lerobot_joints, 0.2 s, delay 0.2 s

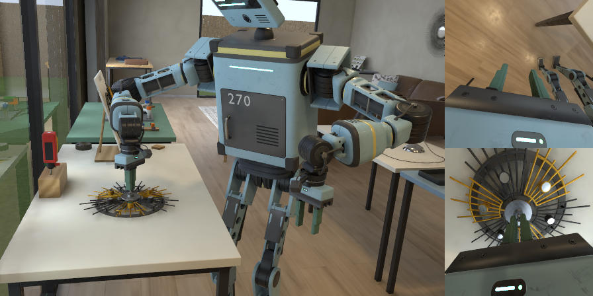R joints 69 54 -80 105 -114 76 -47, 419 -281 64, 3 3 -100, 99 16 3, 8. L joints 74 64 -79 106 74 -80 -159, 418 363 112, 0 1 -100, -36 -93 0, 45. Torso joints 498. Base. Camera 1413 693 598, -82 -50 -27, -53 84 5
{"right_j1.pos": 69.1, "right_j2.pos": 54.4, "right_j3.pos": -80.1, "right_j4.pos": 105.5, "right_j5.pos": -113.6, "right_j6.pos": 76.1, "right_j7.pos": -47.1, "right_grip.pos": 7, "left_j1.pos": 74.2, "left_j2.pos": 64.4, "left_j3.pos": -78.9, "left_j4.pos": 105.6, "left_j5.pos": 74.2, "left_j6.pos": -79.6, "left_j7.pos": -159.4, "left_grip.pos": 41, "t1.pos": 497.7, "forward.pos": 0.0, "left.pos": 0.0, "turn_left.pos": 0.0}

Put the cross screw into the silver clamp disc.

{"right_j1.pos": 68.4, "right_j2.pos": 53.9, "right_j3.pos": -80.4, "right_j4.pos": 104.4, "right_j5.pos": -114.1, "right_j6.pos": 75.2, "right_j7.pos": -47.5, "right_grip.pos": 0, "left_j1.pos": 74.2, "left_j2.pos": 64.4, "left_j3.pos": -78.9, "left_j4.pos": 105.6, "left_j5.pos": 74.2, "left_j6.pos": -79.6, "left_j7.pos": -159.4, "left_grip.pos": 41, "t1.pos": 497.7, "forward.pos": 0.0, "left.pos": -0.1, "turn_left.pos": 0.0}
